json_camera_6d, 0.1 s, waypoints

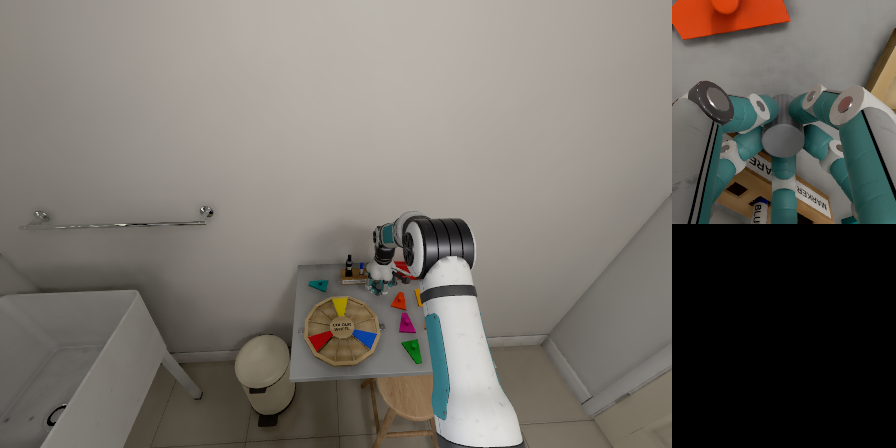R 160 238 1028, 0 79 62, -99 -8 10, 22, tips 0 -20 146, 18 -6 146, 11 15 146, -11 15 145, -19 -6 146. Base. Camera 1651, 0 -79 -61
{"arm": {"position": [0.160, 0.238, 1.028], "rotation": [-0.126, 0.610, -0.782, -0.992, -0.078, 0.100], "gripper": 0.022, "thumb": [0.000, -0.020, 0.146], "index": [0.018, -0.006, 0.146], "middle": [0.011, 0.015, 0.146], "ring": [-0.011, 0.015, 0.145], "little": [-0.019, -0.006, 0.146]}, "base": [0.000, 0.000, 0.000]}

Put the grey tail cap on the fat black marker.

{"arm": {"position": [0.160, 0.215, 1.009], "rotation": [-0.013, 0.615, -0.789, -1.000, -0.007, 0.011], "gripper": 0.007, "thumb": [0.000, -0.015, 0.144], "index": [0.010, -0.003, 0.142], "middle": [0.007, 0.008, 0.142], "ring": [-0.008, 0.011, 0.143], "little": [-0.011, -0.003, 0.142]}, "base": [0.000, 0.000, 0.000]}
